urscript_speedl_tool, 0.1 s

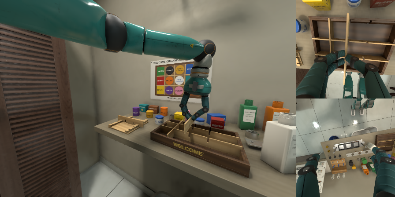R 471 -208 -7, 0 100 1, -76 0 65, 126, tips 0 -75 146, 12 74 147, -12 74 147. L 168 122 368, -8 100 6, 81 10 -58, 0, tips 0 7 144, 12 -7 146, -12 -7 146. Base. Head 40 8. Camera 219, 0 14 99, 100 0 0

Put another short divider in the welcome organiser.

speedl(in_tool([0.000, 0.000, 0.000, 0.00, 0.00, 0.00]), a=5) # right
rq_move(0) # right
set_thumb([0.000, 0.000, 0.000]) # right
set_index([0.000, 0.000, 0.000]) # right
set_middle([0.000, 0.000, 0.000]) # right
speedl(in_tool([-0.002, 0.002, 0.008, 0.00, 0.00, 0.00]), a=5) # left
rq_move(255) # left
set_thumb([0.000, 0.000, 0.000]) # left
set_index([0.000, 0.000, 0.000]) # left
set_middle([0.000, 0.000, 0.000]) # left
set_base([0.000, 0.000, 0.00])
set_head([0.00, 0.00])
